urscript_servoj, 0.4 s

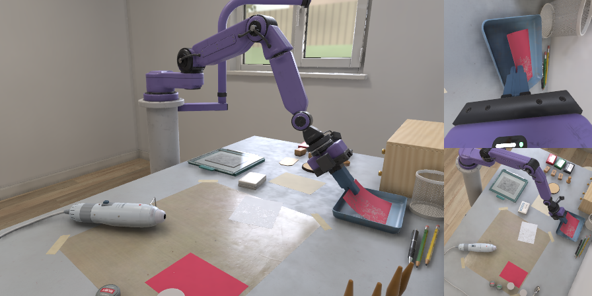R joints -57 16 69 87 162 17 -78, 480 495 47, 43 50 -75, 50 56 66, 2. Camera 1128 77 365, -95 12 -28, 13 99 0
servoj([-1.0020, 0.2835, 1.1969, 1.5141, 2.8308, 0.3011, -1.3646])
rq_move(251)

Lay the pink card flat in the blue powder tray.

servoj([-1.0008, 0.2808, 1.2090, 1.5089, 2.8257, 0.2869, -1.3619])
rq_move(207)
